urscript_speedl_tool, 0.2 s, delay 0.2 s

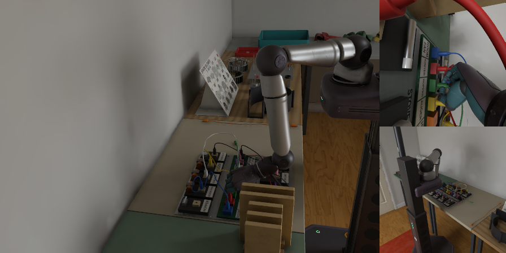R 97 845 1105, -48 71 51, -79 -11 -60, 1, tips 16 34 107, 18 57 109, 7 44 64, -10 43 57, -22 42 51. Base. Camera 885, -3 46 89, 100 6 0

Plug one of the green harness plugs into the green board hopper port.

speedl(in_tool([-0.011, 0.001, -0.010, 0.00, 0.00, 0.00]), a=5)
rq_move(224)
set_thumb([0.002, -0.006, 0.000])
set_index([0.001, 0.012, -0.008])
set_middle([0.000, 0.000, 0.000])
set_ring([0.000, 0.000, 0.000])
set_little([-0.002, -0.001, 0.004])
set_base([0.000, 0.000, 0.00])
